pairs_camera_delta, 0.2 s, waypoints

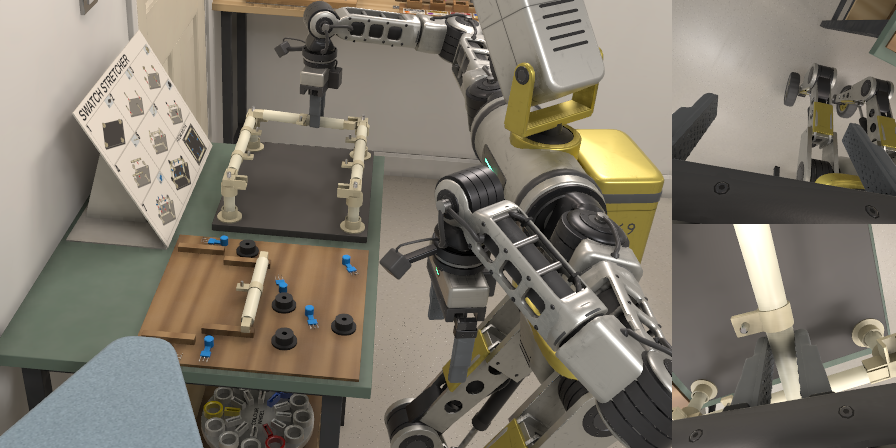R -40 -216 1801, -5 85 52, 24 -50 83, 20. L 139 145 1095, -5 85 53, -11 -53 84, 110. Base. Camera 920, 5 -85 -53

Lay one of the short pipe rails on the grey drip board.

R: position x=+2 y=-33 z=+48 rotation rx=+0.8 ry=-6.4 rz=-3.7 grip=-20 | L: position x=+0 y=+0 z=+0
